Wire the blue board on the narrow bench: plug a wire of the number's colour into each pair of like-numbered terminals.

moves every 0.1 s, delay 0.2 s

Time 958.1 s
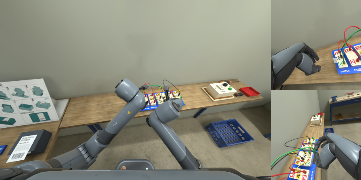C548 R552618335488569571599517501000t516536608i525557609m506545563r486543556e577624235 L487612336510599504549499413017t517470624i525436625m506436625r487460566e447622263 E500548

R501533509500524500500t505514492i499487491 L489486503501503498500e504499501
R500530508500522500500t504512493i499488492m500500499 L491488503501503499500e505499500
R500523506500517500500m500500501 L493491502501502499500e505500500
R500516504500511500500r500499501 L494493501e503500500
R501508502500506501500 Le502500500
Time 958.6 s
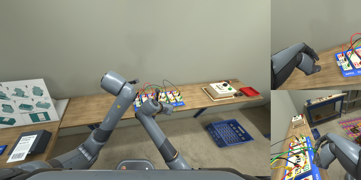C548 R553635339519569569589517458000t516536608i525557609m506545562r486544555e559626241 L480604337514599505543498410017t517470624i525436625m506436625r487460566e448621263 E500548

hold
R500500500
hold
R500500501
R499501505
R497502509
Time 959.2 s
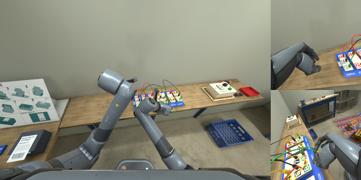C548 R554638340524569568586518451000t516536608i525557609m506545563r486543556e555626244 L479602338515599505543499410017t517470624i525436625m506436625r487460566e449621263 E500548

R496503512
R496502514499499499500
R497501514
R497500513500500500500
R496500513
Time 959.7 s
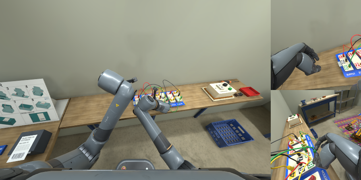C548 R552640345524570567586517452000t516536608i525557609m506545563r486543556e554625248 L479602338515599505543499410017t517470624i525436625m506436625r487460566e449621263 E500548

R497499512
R498499507
hold
hold
hold
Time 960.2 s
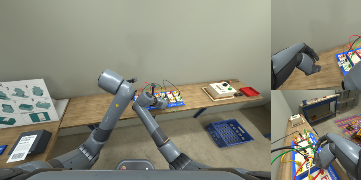C548 R551639351524570567586517452000t516536608i525557609m506545563r486543556e552624254 L479602337515599505543499410017t517470624i525436625m506436625r487460566e449621263 E500548

hold
hold
R501501499
R501502499
R500502500
R500502500
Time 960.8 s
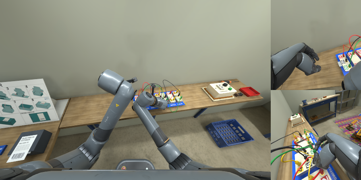C548 R551640351524570567586517452000t516536608i525557609m506545563r486543556e552624254 L479602338515599505543499410017t517470624i525436625m506436625r487460566e449621263 E500548

R500503500
R500500500t504517491i499484490m500500501
Rt504519490i499483489
Ri499483488
Ri499482488
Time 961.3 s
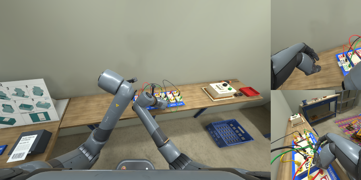C548 R551640351524570567586517452000t516536608i525557610m506545563r486543556e552624254 L479602338515599505543499410017t517470624i525436625m506436625r487460566e449621263 E500548

hold
hold
R501499500t504518490i499483489m500500499
R501497501t503514493i499487492
R502497503
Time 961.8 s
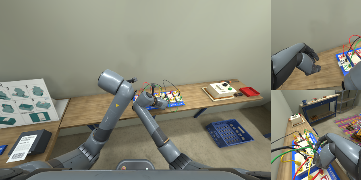C548 R551640351524570567586517452000t516536608i525556610m506545564r486543556e552624254 L479602338515599505543499410017t517470624i525436625m506436625r487460566e449621263 E500548

R502499505i499486491
R501501504
R500501502
R500501500
R500501499
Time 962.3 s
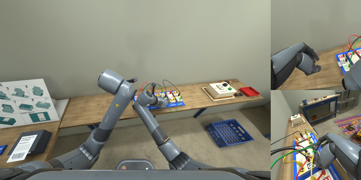C548 R551639352524570567586517452000t516536608i525556610m506545563r486543556e552624255 L479602338515599505543499410017t517470624i525436625m506436625r487460566e449621263 E500548

R500502500
R500502500
Rt504515491i499485490m500500501
Rt505518489i499483488
Rt505520488i499481486
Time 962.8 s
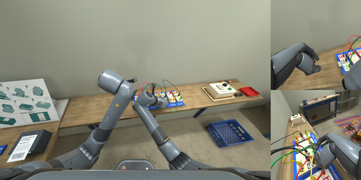C548 R551640352524570568586517452000t516536608i525556610m506545563r486543556e552624255 L479602338515599505543499410017t517470624i525436625m506436625r487460566e449621263 E500548

Rt505523486i498479484
Rt506526482i498476480
R500499500t507527481i498475479
R500497501
R499497501t506525483i498476481e503499503
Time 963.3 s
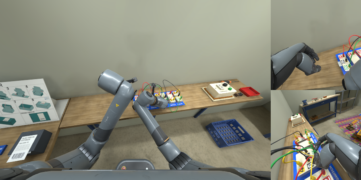C548 R551640352524570567586517452000t515536608i525557610m506545564r486543556e552624255 L479602338515599505543499410017t517470624i525436625m506436625r487460566e449621263 E500548

R498498501t506522486i499479484m500500499r500501499e505499504
R499500501t505518489i499483488m500501498r500501498e504500503
R500502500t505514492i499486491m500500498r500501499
R500503500t504514492
R500503500m500499501r500500501
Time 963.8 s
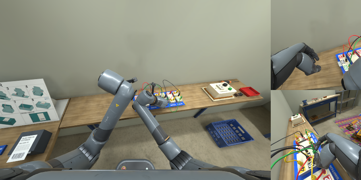C548 R551639353524570567586517452000t515537608i525556610m506546562r486544555e553624256 L479602338515599505543499410017t517470624i525436625m506436625r487460566e449621263 E500548

hold
hold
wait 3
R500501500
hold
hold
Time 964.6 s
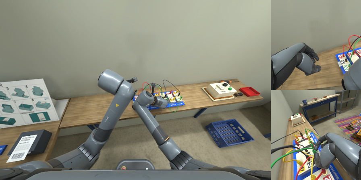C548 R551640353524570567586517452000t515536608i525556610m506545563r486544556e553624256 L479602338515599505543499410017t517470624i525436625m506436625r487460566e449621263 E500548

hold
R500501500
R500502499
R501503499
Rt504516491i499485490
R501504500t505518490i499483488
R501505500t505521488i499480486
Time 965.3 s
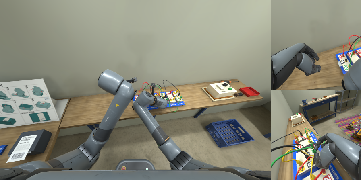C548 R551640353524570568586517452000t516536608i525556610m506545563r486544556e553624256 L479602338515599505543499410017t517470624i525436625m506436625r487460566e449621263 E500548

R501506500t505523486i498478484
R501506500t506525483i498476481
R501505500t507527481i498475479
R501506500
hold
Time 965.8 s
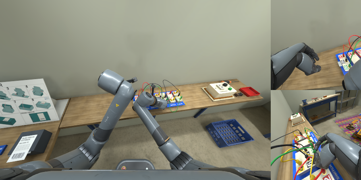C548 R551642353524569568586517452000t516536608i525556610m506545563r486544556e553624255 L479602338515599505543499410017t517470624i525436625m506436625r487460566e449621263 E500548

hold
R501503500r500499501
R501501500t505521487i499481485m500500503r500498503
R501500500t503507495i500494494m500498507r500497506
R501497501t502496499i501504498m500499507r500499505
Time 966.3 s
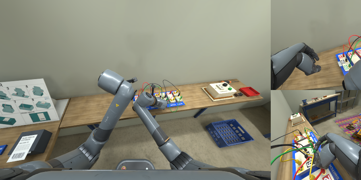C548 R551642353524569568586517452000t516536608i525556610m506545563r486543556e553624255 L479602338515599505543499410017t517470624i525436625m506436625r487460566e449621263 E500548

R501492502t502494500i501506499m500500506r500499506
R501486502t501494500i500506500m500501506r500500506
R500490501
Rt500499500i500501500m500500503r500500502
Ri500499500
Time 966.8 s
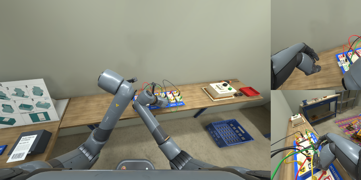C548 R551638353524570567586517452006t518531608i525562609m506544573r487540566e553624256 L479602338515599505543499410017t517470624i525436625m506436625r487460566e449621263 E500548

Rt500504500i500498500
Rt500505500i500495500
hold
Rt500503500i500495500
Rt500502500i500495500
Rt500503500i500495500
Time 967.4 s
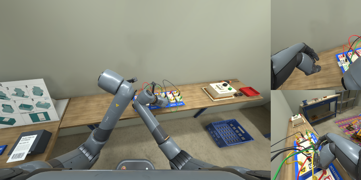C548 R551638353524570567586517452000t517535608i525558609m506544575r487541567e553624257 L479602338515599505543499410017t517470624i525436625m506436625r487460566e449621263 E500548

Rt500503500i500495500
R500501500t501503498i500496498m500500499r500500499
Rt501509495i499492495m500500497r500500497
Rt502513493i499489492
Ri499489493m500500497r500500497
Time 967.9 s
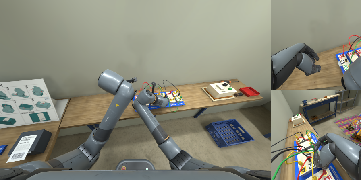C548 R551638353524570567586517452000t517535609i525554610m506544575r487540567e553624257 L479602338515599505543499410017t517470624i525436625m506436625r487460566e449621263 E500548

Rt502512494i499490494m500500497r500500497
R501502501t501505498i500496498m500500497r500500497
R501503501t501502499i500498499m500500497r500500497
R501504501i500498500r500501499
R501506501
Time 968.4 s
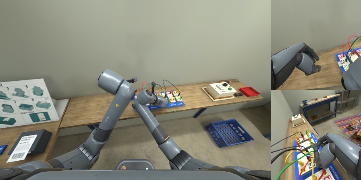C548 R551638353524570567586517452000t517539606i524551607m506544570r487541562e553624257 L479602338515599505543499410017t517470624i525436625m506436625r487460566e449621263 E500548

R501508501m500500501r500500501
R501510501r500500501
R501511502
hold
hold
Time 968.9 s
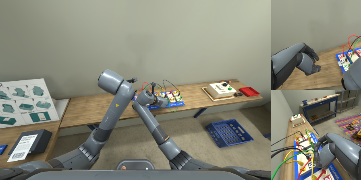C548 R551639353524569568586517452000t518538607i524549607m506544569r487541561e553624257 L479602338515599506543499410017t517470624i525436625m506436625r487460566e450621264 E500548

Rr500500501
Ri500500501
R503506504m500500501
R503503504t500501500i500503502m500500502r500499501
R503500504t501496501i501508503m500500504r500499503
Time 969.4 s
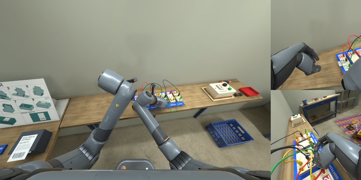C548 R551640353524569568586517452000t517538606i524549606m506544569r487541562e553624257 L479602338515599506543499410017t517470624i525436625m506436625r487460566e450621264 E500548

R503499505t500493501i501512503m500500505r500499504
R503498504i501512503
R502498504t500496501i501510503r500500502
R501495503i500503501
hold
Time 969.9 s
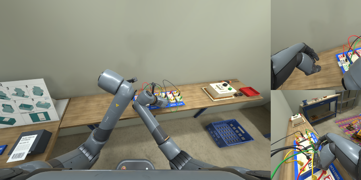C548 R551639353524570567586517452003t517533607i525560608m506544575r487540566e553624256 L479602338515599505543499410017t517470624i525436625m506436625r487460566e449621263 E500548

Ri500499500
Ri500499500
Rt500506500i500495500
Rt500505500
Ri500495500
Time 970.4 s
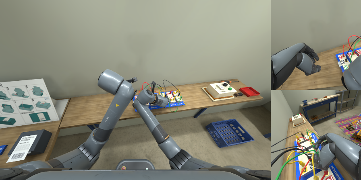C548 R551638354524570567586517452006t517531608i525562609m506544575r487540567e552624257 L479602338515599505543499410017t517470624i525436625m506436625r487460566e449621263 E500548

Rt500502500i500495500
Rt500502500i500495500
Rt500503500i500494500
Rt500499499i500494499
Rt501503498i500497498m500500499
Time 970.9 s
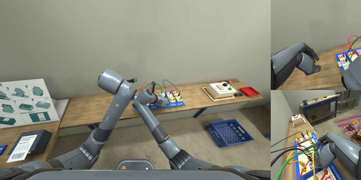C548 R551638354524570567586517452000t517536608i525554610m506544575r487540567e552624257 L479602338515599505543499410017t517470624i525436625m506436625r487460566e449621263 E500548

Rt501509496i499493495m500500497r500500497
Rt502513494i499491493
Rt502513494i499490493m500500497r500500497
Ri499491494m500500497r500500497
R501502500m500500497r500500497
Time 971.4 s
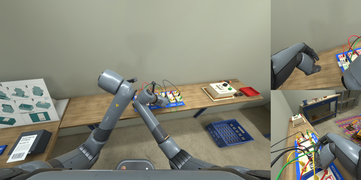C548 R551638354524570567586517452000t516537608i524550608m506544572r487540564e552624257 L479602338515599505543499410017t517470624i525436625m506436625r487460566e449621263 E500548

R501503500m500500497r500500497
R501505500m500500497r500500497
R501507500m500500497
R501508500m500500497r500501497
R502510500
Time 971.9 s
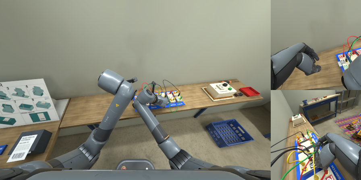C548 R551638354524569568586517452000t516538607i524549607m506544568r487540560e553624257 L479602338515599505543499410017t517470624i525436625m506436625r487460566e449621263 E500548

R502511500i500494497m500501498
Rm500501498r500501499
hold
hold
R501507500
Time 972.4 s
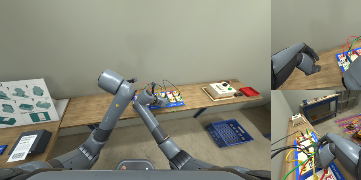C548 R551640355524569568586517452000t516538607i524548606m506545564r487542557e552624257 L479602338515599505543499410017t517470624i525436625m506436625r487460566e449621263 E500548

R500508501
R500510501
R500512501
Re504500499
hold
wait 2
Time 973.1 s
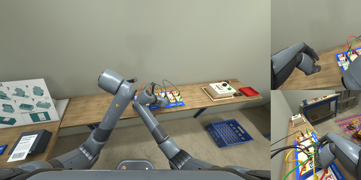C548 R551640355525569568586517452000t516538607i524548605m506545563r487542557e553624258 L479602338515599506543499410017t517470624i525436625m506436625r487460566e449621264 E500548

R500504500t503509496i500496499m500500501
R500498500t501503498i500503501m500499505r500499504
R500497501t501495500i501512503m500498508r500497507
R501497499t501492500i501514503m500500506r500497507
R501495491t501491501i501512502m500500506r500500506
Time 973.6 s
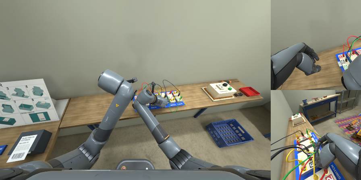C548 R551639354524570567586517452000t516538607i524551607m506544567r487541559e553624257 L479603337515599505543498410017t517470624i525436625m506436625r487460566e449621263 E500548

R502493482t500495501i500505501m500500504r500501504
R504487473i500501500m500500503
R508480466500499500500
R514473467500492500500e522505471
R522471474500485500500e533503470
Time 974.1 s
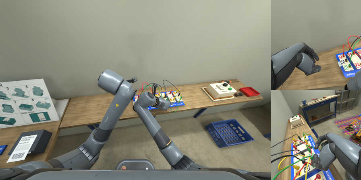C548 R553635346524570567586517452008t517529608i525563609m506544574r487540567e554625252 L479603337515599505543498410017t517470624i525436625m506436625r487460566e449621263 E500548

R528474484500479500500e539499470
R530478492500475500500e534496466
R529480496500474500500e526494465
R527481496500476500500
R521484497500481500500
